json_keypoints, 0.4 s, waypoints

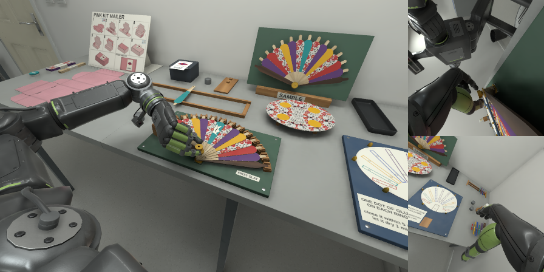R 440 -385 1163, 0 0 -100, 100 0 0, 96, tips 15 -12 123, 21 106 124, 4 106 125, -13 107 122, -28 104 102. L 362 265 929, 44 -76 -47, 86 50 0, 14, tips 15 -26 124, 15 -67 125, 6 -43 74, -10 -40 66, -21 -39 59. Base. Head 35 40. Camera 90 50 1251, 63 44 -64, 58 -82 0
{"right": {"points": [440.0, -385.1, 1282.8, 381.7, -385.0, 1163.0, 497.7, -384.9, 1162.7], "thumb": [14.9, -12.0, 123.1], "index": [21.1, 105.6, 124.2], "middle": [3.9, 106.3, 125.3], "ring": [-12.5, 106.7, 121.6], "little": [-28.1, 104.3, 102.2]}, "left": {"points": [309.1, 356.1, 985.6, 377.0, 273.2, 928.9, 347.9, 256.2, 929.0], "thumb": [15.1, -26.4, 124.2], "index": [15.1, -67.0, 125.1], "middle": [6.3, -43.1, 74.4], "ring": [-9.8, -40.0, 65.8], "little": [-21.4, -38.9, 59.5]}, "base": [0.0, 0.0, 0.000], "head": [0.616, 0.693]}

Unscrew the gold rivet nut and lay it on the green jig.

{"right": {"points": [440.4, -386.2, 1282.4, 382.2, -386.0, 1162.5, 498.2, -386.0, 1162.3]}, "left": {"points": [309.1, 356.0, 986.0, 370.8, 269.8, 928.9, 353.6, 259.7, 929.0], "thumb": [17.1, -50.1, 116.9], "index": [18.6, -44.4, 117.8], "middle": [6.3, -43.2, 70.9], "ring": [-9.9, -40.0, 62.5], "little": [-20.4, -38.9, 56.1]}, "base": [-0.1, -0.1, 0.000]}
